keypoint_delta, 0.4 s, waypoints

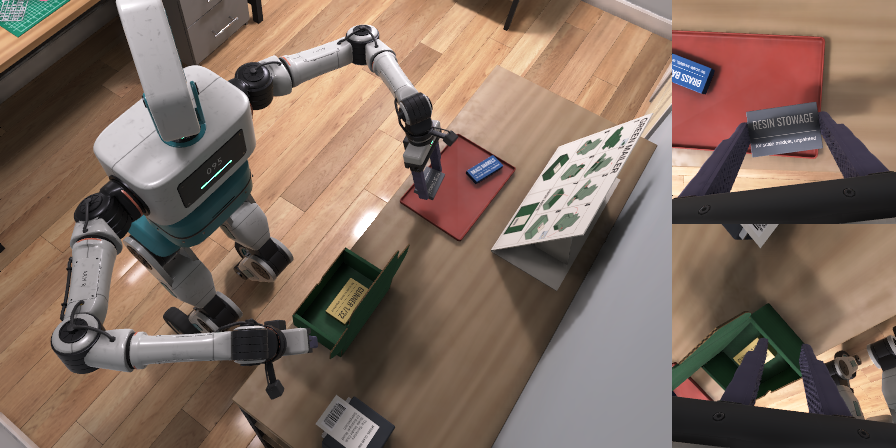R -48 1208 368, 32 90 29, -94 34 -2, 40. L 274 1256 821, 28 95 -14, -45 0 -89, 84. Base. Camera 1348, 2 88 48, 100 -2 0

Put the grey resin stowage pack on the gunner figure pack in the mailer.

R500500500 L406473368493500502502501487
